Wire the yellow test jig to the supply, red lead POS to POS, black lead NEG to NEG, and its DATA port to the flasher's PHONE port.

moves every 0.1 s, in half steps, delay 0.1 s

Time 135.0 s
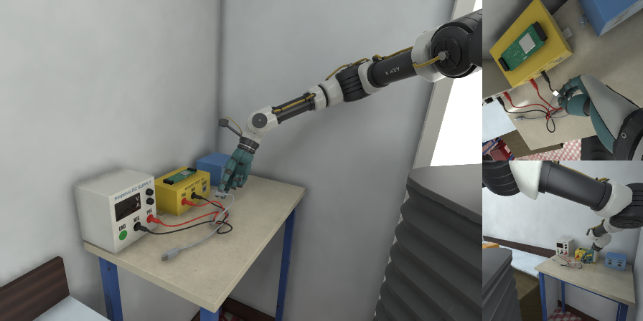C519 R493591450463542417484585550007t519556620i522580627m504575627r490541558l479541552e587510465

R501522542489538493500
R488512533494526494500
R480504522498514498500
R483498509
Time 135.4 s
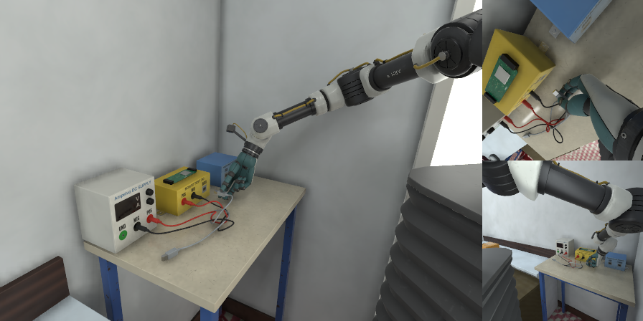C519 R491595458448539424498589546007t519556620i522580627m504575627r490541558l479541552e588516463

R492496501502502500500
hold
hold
hold
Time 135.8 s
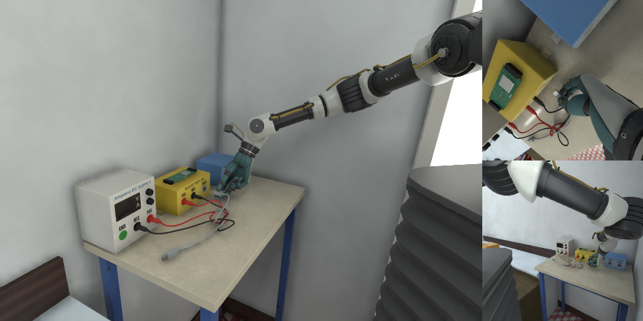C519 R489595459447539425499588547007t519556620i522580627m504575627r490541558l479541552e587518462

R492496507500490500500
R483496513500480498500
R473496516500476498500
R473496514500478498500
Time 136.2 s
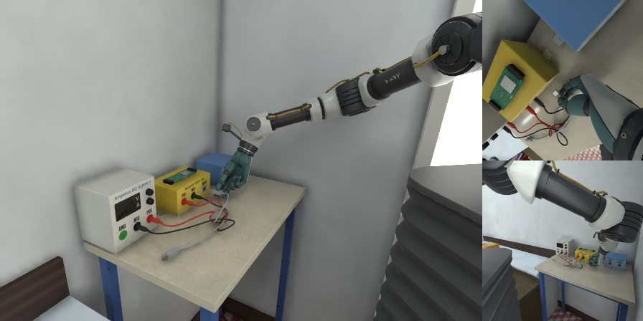C519 R488595461453539421496588547007t519556620i522580627m504575627r490541558l479541552e582525457

R479496510500486500500
R488496503
R496496502
hold
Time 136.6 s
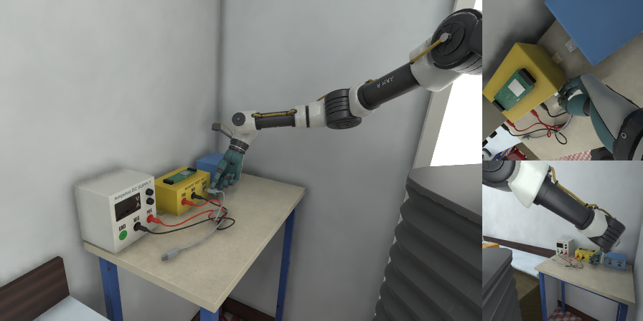C519 R484595463460539417492589546007t519556620i522580627m504575627r490541558l479541552e575529452

R502496502
R504496502500502500500
R502496500500508500500
R500496494500516500500
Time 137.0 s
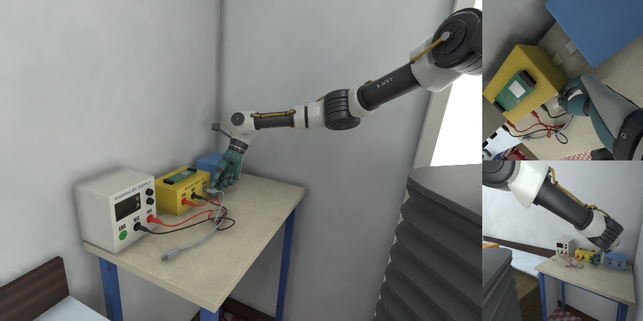C519 R484595464459539418492589546007t519556620i522580627m504575627r490541558l479541552e575529453

R499494490500522500500
R499494490500524500500
R500494494500516500500
R500496496
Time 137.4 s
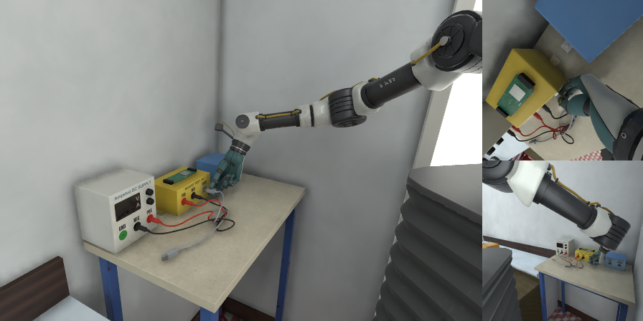C519 R483595463448539424499589546007t519556620i522580627m504576627r490541558l479541552e581527456

hold
hold
R496494496
R492494497
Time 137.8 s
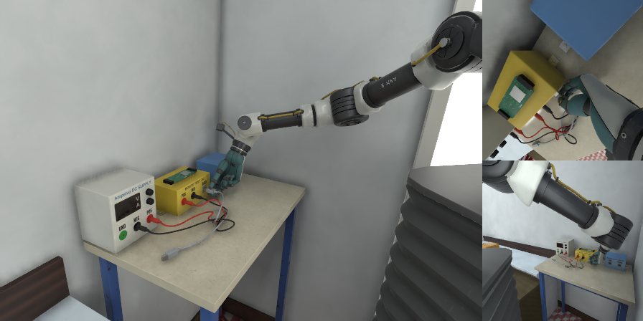C519 R483595463447539424500589546007t519556620i522580627m504576627r490541558l479541552e581527456

R490494499
R490494499
R490492499
hold
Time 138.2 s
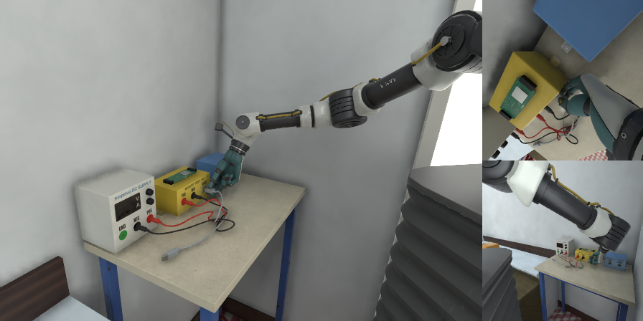C519 R481595463447539424500589546007t518556620i521580627m504576627r490541558l479541552e579528454

hold
hold
R500496498t501505498i500496500m500498500
R502496498t500499500i500499500m500499500
R502496498t500498500i500502500m500502500
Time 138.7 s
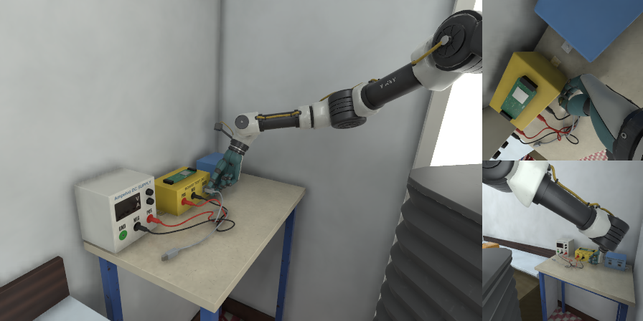C519 R481595463447539425500589546008t518556620i521581627m504576628r490541558l479541552e579528454

R504496498t500496500i500504500m500504499
R514492505t499481503i501512500m500510499r500500502l500499502
R525488514502500500500t498464503i502515499m502508498r500500504l500499503
R532484520512504495500t498468503i502508499m502501499r500499503
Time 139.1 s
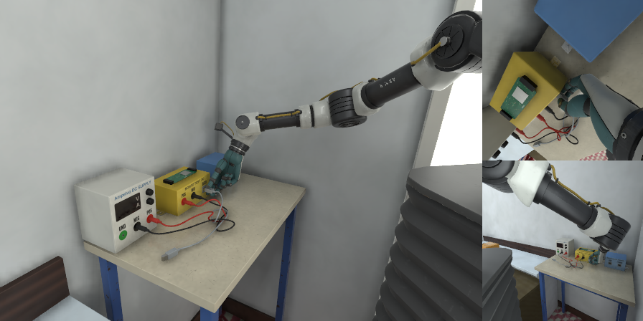C519 R482595464447539425500589546026t517545622i521589627m504583627r490541558l479541553e581525457

R529480516521508490500i502499499m502494499l500499505
R522480504531510486500t499492501i501493500m501493500r500500502
R512480495535510485500t499496501i501492500r500500502l500499504
R505482492537510483500i500492500
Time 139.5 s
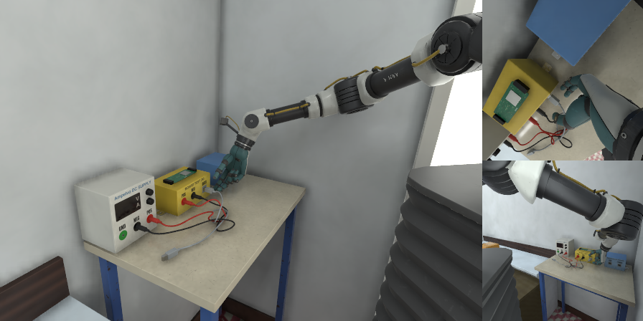C519 R487592467447553434508581559051t515518624i523590626m506579626r491540562l479539558e586516462

R504484494537512483500t500499500i500491500r500500502
R504484494537512483500i500491500r500500502
R504484494537512485500l500500501
R504484494535512487500r500500502
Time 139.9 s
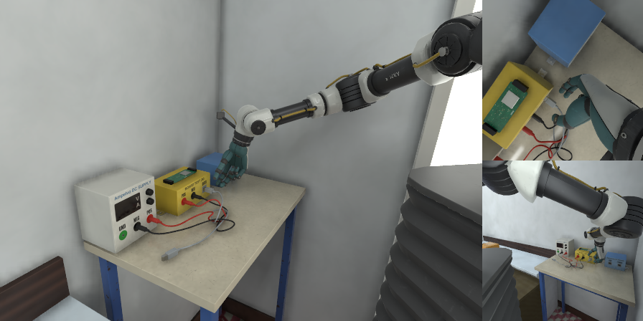C519 R488591467450573454521562575047t515517625i524579626m506578626r491540564l479539559e586520461

R504488494529510490500
R502492494518506493500
hold
hold
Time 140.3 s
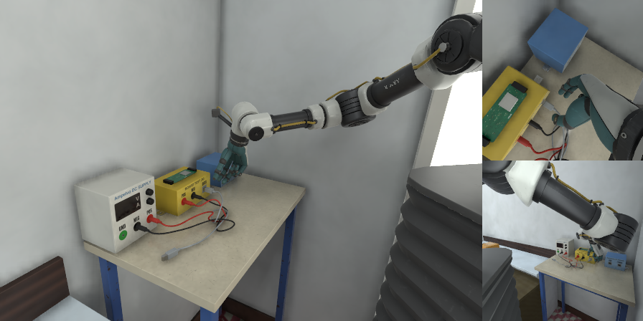C519 R489589467453583469530547583046t515517625i524577626m506578626r491540566l478539560e585529456

hold
hold
Rt500499500i500502500m500499499
Rt500493501i499509501m499490495
Rt500483501i495519501m499474479
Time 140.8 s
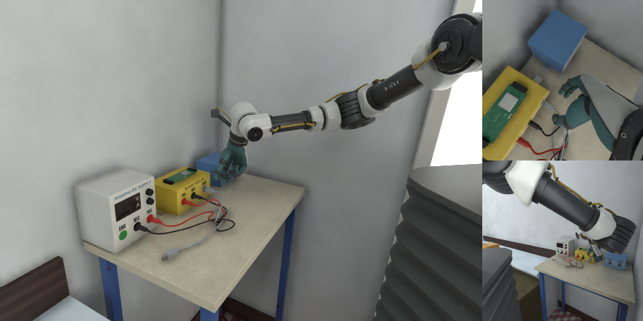C519 R489590467453583469530547583047t515515625i524580626m506575624r491540566l478539560e585529456

Rt500476499i493523498m500468460
Rt500478497i494519496m501479461
Ri496509497m501491473
Rm501499488
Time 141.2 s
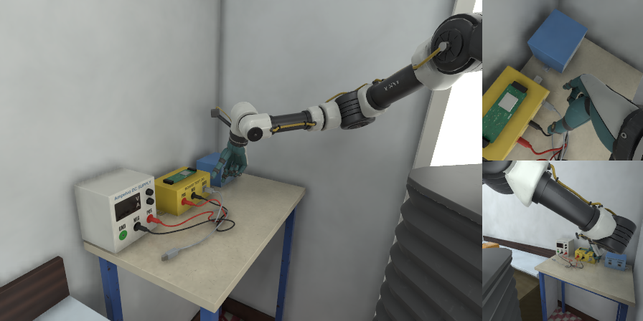C519 R489590467453583469530547583068t515490623i517601625m506544581r491540566l478539560e585529456

Rm500499494
Rt500499500m500500496
hold
hold
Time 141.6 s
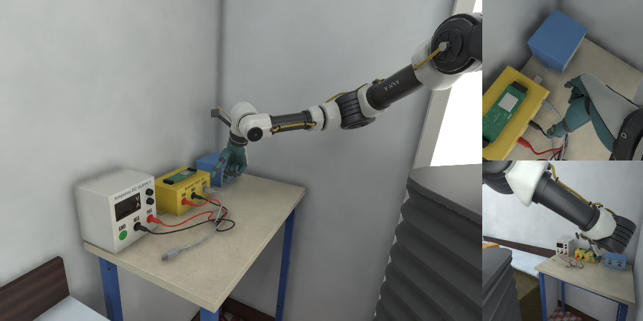C519 R489590467453583469530547583072t515488623i516605624m506544575r491540566l478539560e585529456

hold
R500498498506502498500t500506502i499497501
R498500496512504495500t500516501i499489502
R495504492514504493500t500516499i499488501
R493504490514504493500i500488498
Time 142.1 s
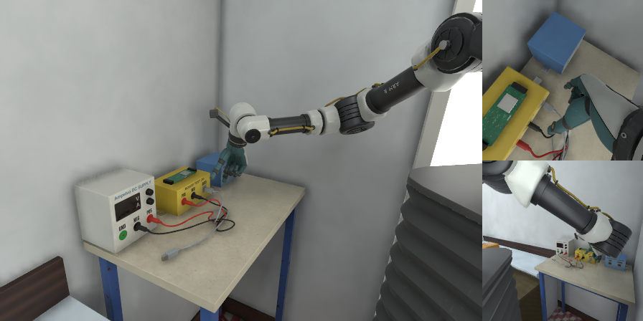C519 R488590467455586475532542585053t515501624i515595626m506544575r491540566l478539560e583534452

R493504490516504495500t500507493i500490492
R495502492516506495500t501510487i501487483
R495504492516506495500t501510485i501489484
R495504492516506493500t501512489i501490490
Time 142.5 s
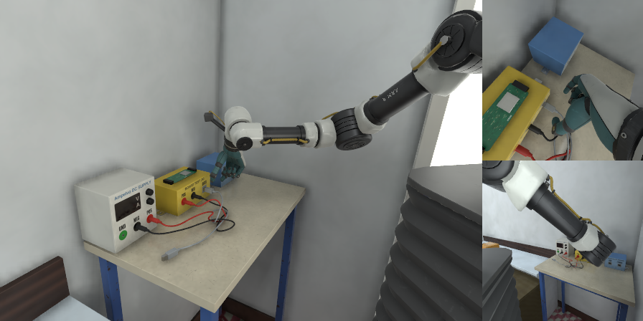C519 R487591466458590485537532587033t516513612i516579610m506544575r491540566l478539560e579543443

R495504492516504493500t501512494i501490497
R495502492516504493500t501510498i501489500
R496502494516506493500t500503499i500499499
R495504492514506495500t500505498i501495497m500500498r499500498l501500498
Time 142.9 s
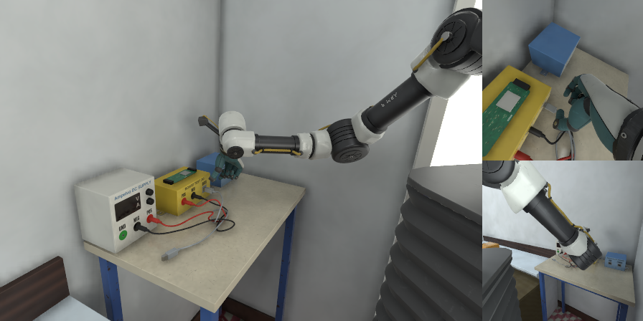C519 R486593465463593495541521589016t517525606i517568608m506544575r491540566l478539560e574548435

R495504492514506495500t500504500i500497500m500500499r499500500l501500500
R495504492516504495500t500501499i501492498m500500499r500500499l500500499
R495502492516504493500t500498501i500499502m500500501r500500501l500500501
R495504492516504493500t501502499i501497499m500500501l500501500
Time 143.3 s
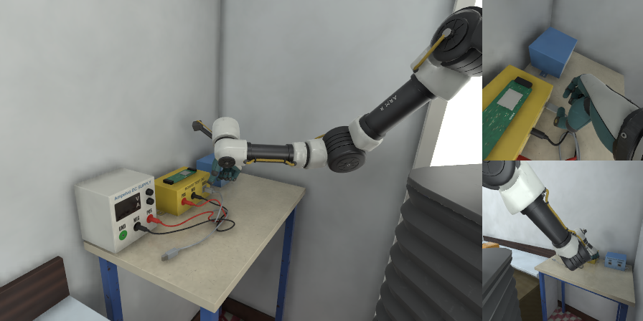C519 R485594465466594505544511589012t517526606i518564606m506544573r490540565l479539559e570551427

R496504494516506493500t501511497i501492497m500500498r500501498l500501498
R495504492514506495500t500502500i500498500m500500501r500500501l501500500
R496504494510504495500i499503502m500500501r500500501l500499501
R496502494506502498500t500495502i499506503l500500501
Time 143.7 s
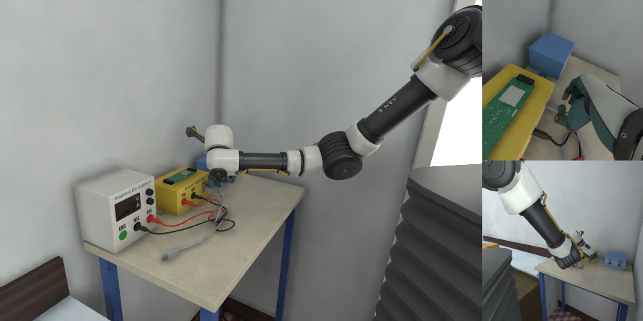C519 R484596464471595514548502588007t517531605i518562607m506543574r490540566l479539559e566553420

R498504494l500500501
R498502494
R498504496
R496504496
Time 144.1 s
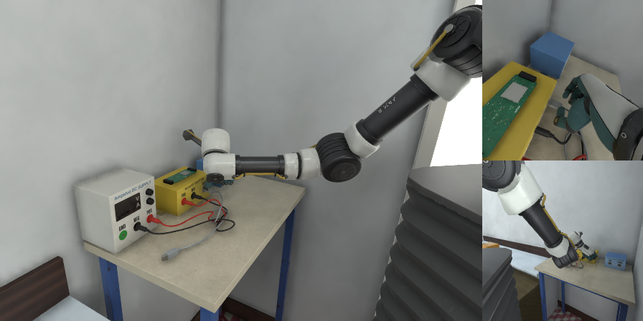C519 R483597463471595515548500588011t517528606i518565608m506544574r490540566l479539560e564553418

R498508498
R500512498
R502516498
R502516498
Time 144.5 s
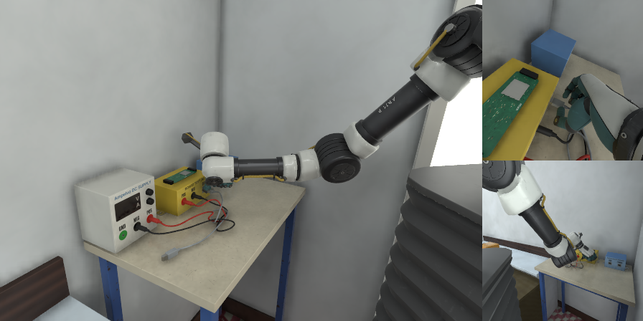C519 R482600463471595515548500588011t517528606i518565608m506544574r490540566l479539560e563553417

R504512498
R502506500
R502502500
hold
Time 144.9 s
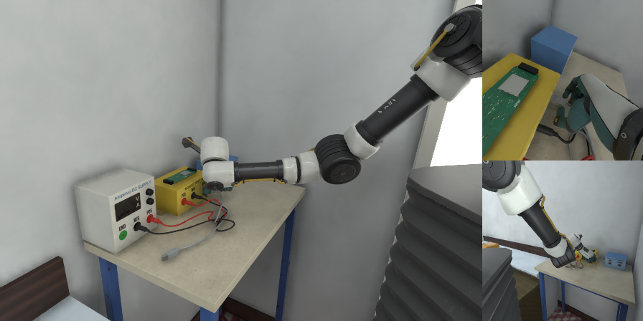C519 R482602463471595515548500588011t517528606i518565608m506544574r490540566l479539560e563553416

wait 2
Rt500505500i500495500
R500496500
Ri501495500
Rt500501500i501495500
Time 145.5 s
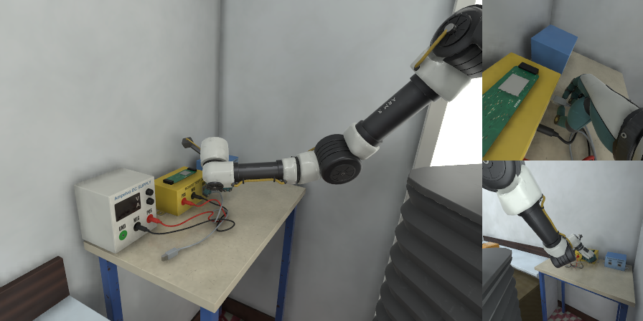C519 R482602463471595515548500588005t517532606i518561608m506543574r490540566l479539560e563553416

R502496498502500500500t500497500i501495500
Rt500500499i500497498l500500499
Rt501509495i501492494m500500497r500500497l500500498
Rt502517492i503487491l501500497
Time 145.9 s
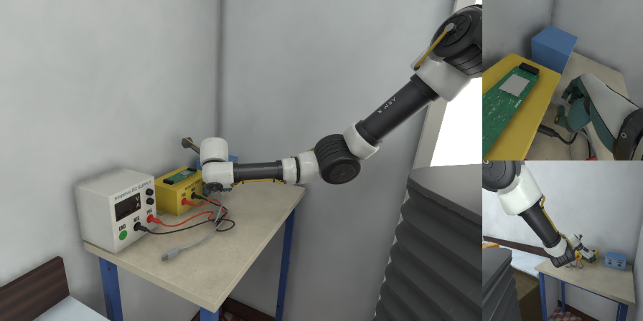C519 R482602464471595516548500588005t517531606i518558608m506543574r490540566l478539560e563553416

Rt502517491i503485490m500500497r500500497
Rt503518491i504483490m500500497r500500497l501501497
Rt502518490m500500497r500500497
Rm500500497l501500498
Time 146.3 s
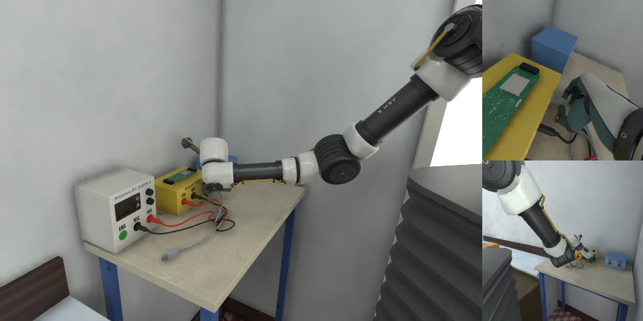C519 R482602463471595516548500588003t518533606i518559608m506544570r490540562l479540556e563553416

Ri504482489m500500497r500500497l500500498
R506496498
R514496493m500500497r500501497l500500498
R521496488
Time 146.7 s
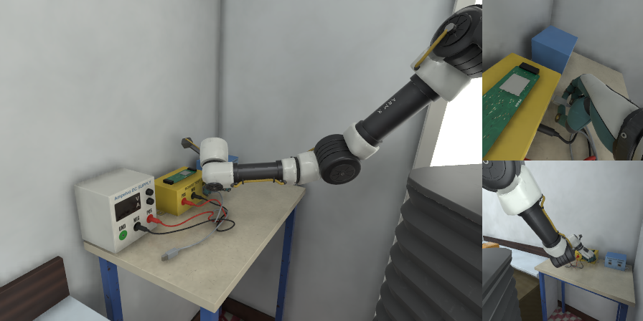C519 R482602463471594516548500588003t517533606i518559609m506544567r490540559l479540554e564554416

R529498486i504482488m500500497r500501498l500501498
R531496484
R529496484
R521496488m500501499r499501499l500501499
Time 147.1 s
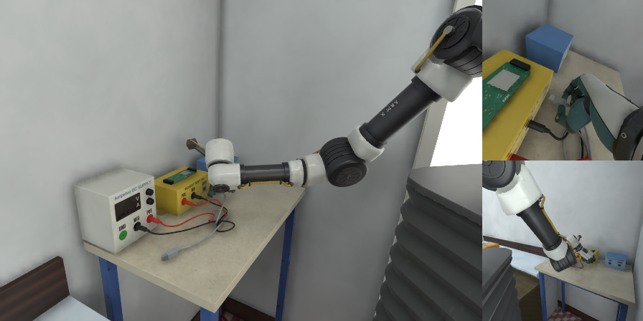C519 R487602461471594516548500588003t517533606i518559609m506544564r490541557l478541552e570556418

R512496493
R504496498
hold
hold
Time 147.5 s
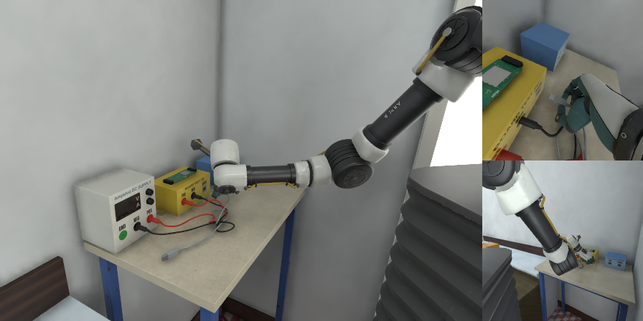C519 R489602460471595516548500588003t517533606i518559609m506545563r490542556l478542551e571557418

hold
R511496513
R520494529
R532492548502498500500
R536492555
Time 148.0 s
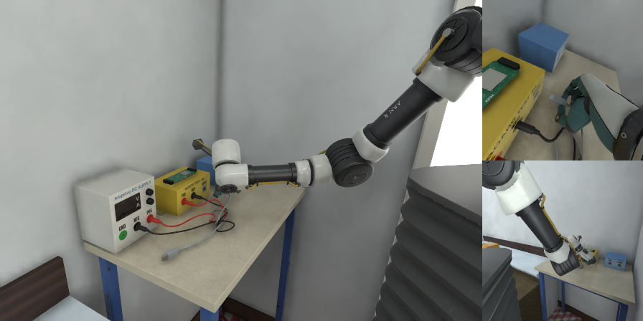C519 R491602463471595516548500588003t517533607i518559609m506545563r490542556l478542551e574556423

R541492563502498500500
R541492563502498500500
R541492563
R539492559502498500500
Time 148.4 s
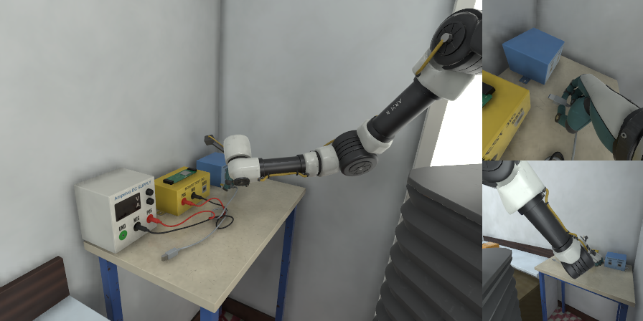C519 R500601477471594517546498589003t518533607i518559609m506545563r490542556l478542551e582551435

R534492552
R527492540500498500500
R516494523500498500500
hold
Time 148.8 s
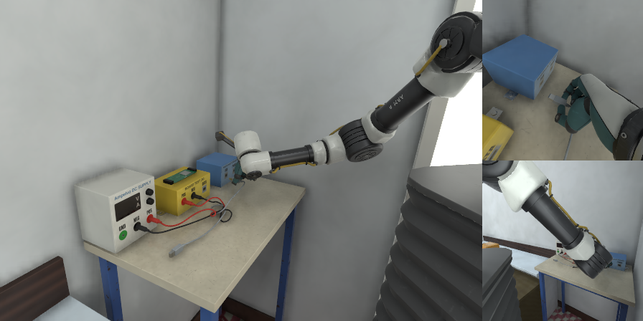C519 R505601485471594517545498589003t518533607i518558609m506545563r490542556l478542551e588546443

hold
hold
R505496510
R512498523
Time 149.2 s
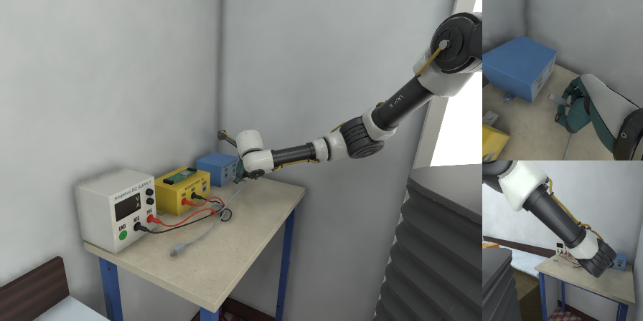C519 R505601486471594517545498589003t518533607i518558609m506545563r490542556l478542551e588545443

R517498535502498500500
R519500539
R521498541
R521498541502500500500
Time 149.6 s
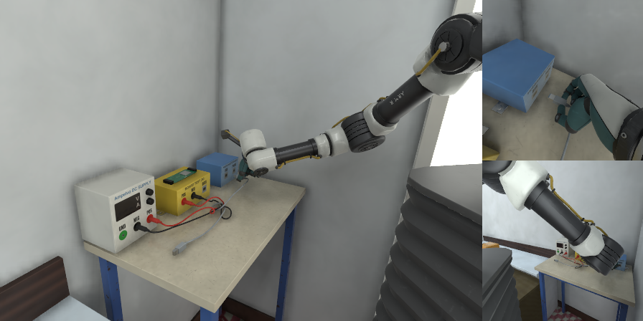C519 R509601493471594517544497590003t518533607i518558609m506545563r490542556l478542551e590541448

R519498541
R519500541502498500500
R517498537
R516498529
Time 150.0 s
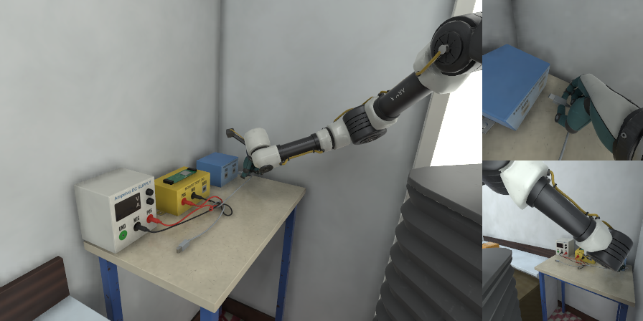C519 R512602501471594518544496590003t518533607i518558609m506545563r490542556l478542551e592537452

R509496515
hold
hold
hold
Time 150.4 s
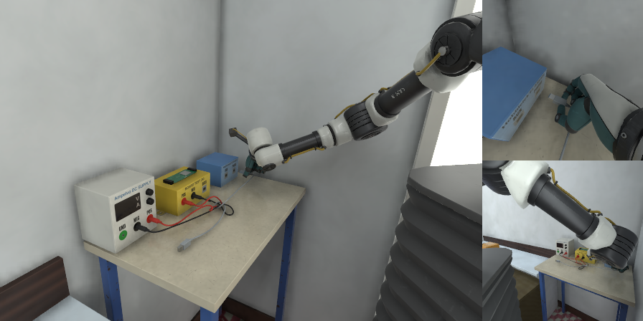C519 R513602504471594518544496590003t518533607i518558609m506545563r490542556l478542551e593535453

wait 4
R496496502500494498500
R492498507500486496500
R487498511502478496500
R485496513502476496500
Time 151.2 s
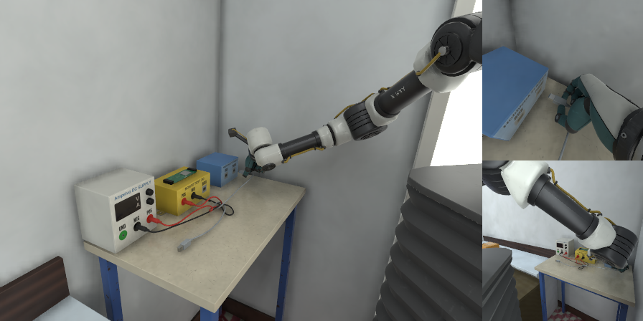C519 R512602504471594516538496592003t518533607i518558609m506545563r490542556l478542551e593535453

R485496513500480498500
R485496511500486498500
R487496509
R488496505
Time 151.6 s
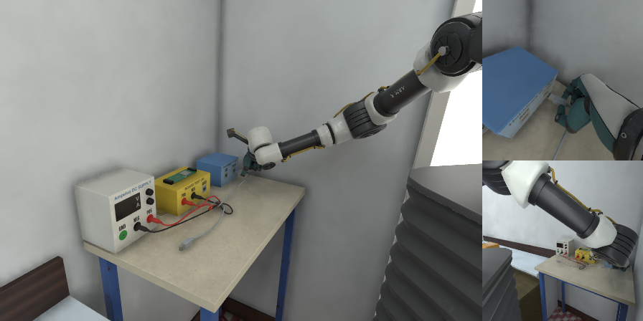C519 R509602507471595513527495596003t518533607i518558609m506545563r490542556l478542551e591535453

R494496502
R498496502
hold
R502496502
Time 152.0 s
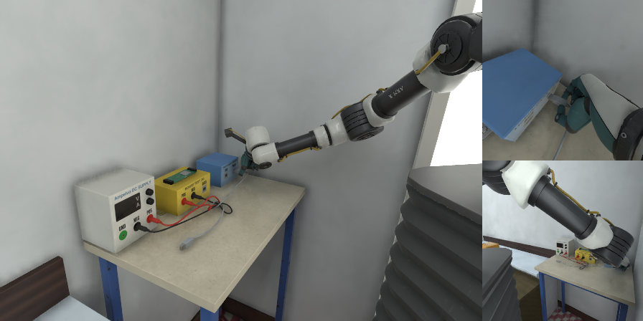C519 R508602508472595513527495596003t518533607i518558609m506545563r490542556l478542551e590536452

R500496498500508500500
R498496494500516500500
R495496490500522502500
R493496490500522500500
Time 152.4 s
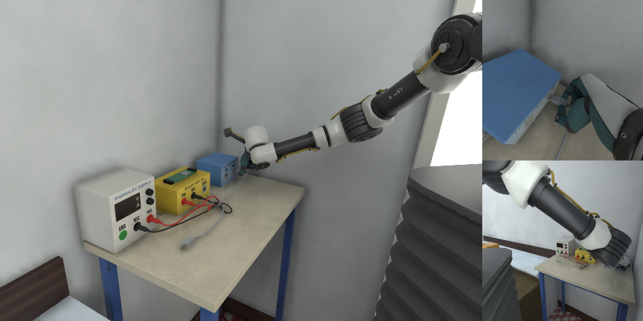C519 R508602508472595515533495594003t518533607i518558609m506545563r490542556l478542551e587538450

R495496492500516500500
hold
hold
hold
